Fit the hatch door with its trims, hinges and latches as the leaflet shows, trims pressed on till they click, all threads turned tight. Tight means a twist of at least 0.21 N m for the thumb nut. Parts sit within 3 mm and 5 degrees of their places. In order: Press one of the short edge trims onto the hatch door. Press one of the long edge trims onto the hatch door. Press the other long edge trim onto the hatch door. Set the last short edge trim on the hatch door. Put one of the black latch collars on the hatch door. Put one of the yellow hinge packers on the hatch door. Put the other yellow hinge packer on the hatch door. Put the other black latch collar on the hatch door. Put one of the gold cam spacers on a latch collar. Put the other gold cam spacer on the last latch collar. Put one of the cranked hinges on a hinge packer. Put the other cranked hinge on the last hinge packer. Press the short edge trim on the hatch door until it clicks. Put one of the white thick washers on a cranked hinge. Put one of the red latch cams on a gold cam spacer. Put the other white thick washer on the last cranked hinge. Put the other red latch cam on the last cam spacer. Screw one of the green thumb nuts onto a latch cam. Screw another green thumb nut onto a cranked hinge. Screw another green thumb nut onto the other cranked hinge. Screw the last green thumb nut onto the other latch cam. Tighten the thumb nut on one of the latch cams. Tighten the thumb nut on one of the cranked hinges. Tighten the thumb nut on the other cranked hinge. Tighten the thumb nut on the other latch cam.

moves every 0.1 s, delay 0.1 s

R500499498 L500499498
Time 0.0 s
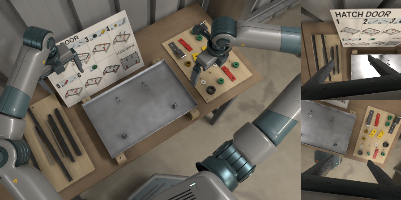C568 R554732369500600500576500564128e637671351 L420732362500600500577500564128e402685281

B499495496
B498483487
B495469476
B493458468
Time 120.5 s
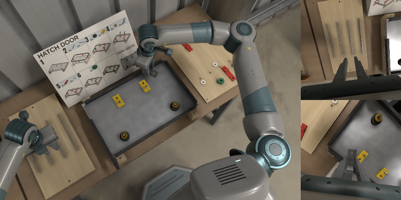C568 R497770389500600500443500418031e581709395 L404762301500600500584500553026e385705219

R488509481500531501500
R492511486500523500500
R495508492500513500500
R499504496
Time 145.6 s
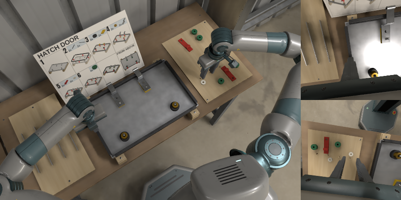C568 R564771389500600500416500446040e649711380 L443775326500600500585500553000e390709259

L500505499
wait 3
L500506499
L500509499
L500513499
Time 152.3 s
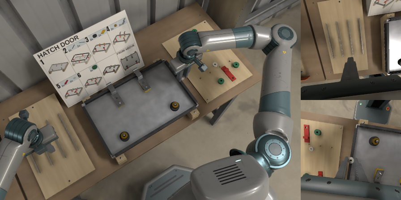C568 R530768383501600500416501446023e613709393 L404762302500600500585500553000e385704219

R430493486
R432500486
R440506488
R450512490
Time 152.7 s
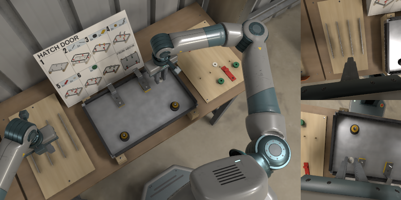C568 R506767379501600500416501446023e588708395 L404762302500600500585500553000e385704219

R466518493
R479519496
R491515497
hold
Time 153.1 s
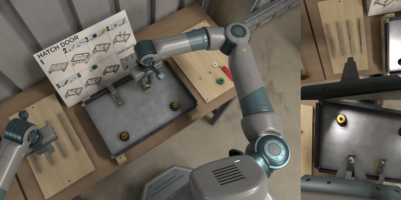C568 R496773377501600500416500446023e579711394 L404762301500600500585500553000e385704219

hold
hold
hold
hold
hold
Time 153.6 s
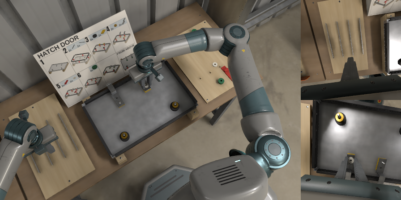C568 R496774377500600500416500446023e579712394 L404762301500600500585500553000e385704219

R502499500
hold
R502499500
R502499500
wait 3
R501501500
R501503500
R502505499
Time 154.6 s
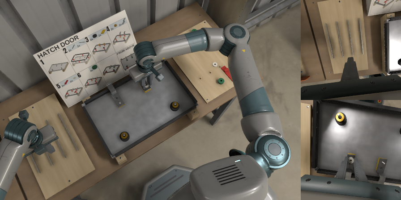C568 R496775377500600500416500446023e579713394 L404762301500600500585500553000e385704219

R502506499
hold
R501502500
hold
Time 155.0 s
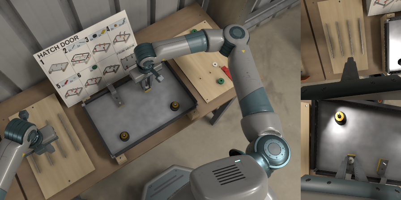C568 R496776377500600500416500446023e579714394 L404762301500600500585500553000e385704219

hold
hold
R502504500
R502508500
R502510500
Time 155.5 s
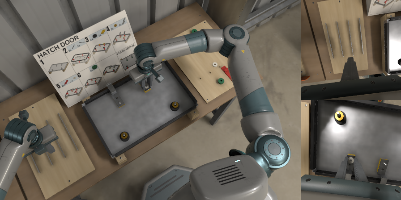C568 R496777377500600500416500446023e579714394 L404762301500600500585500553000e385704219

R501507499
R501504499
hold
hold
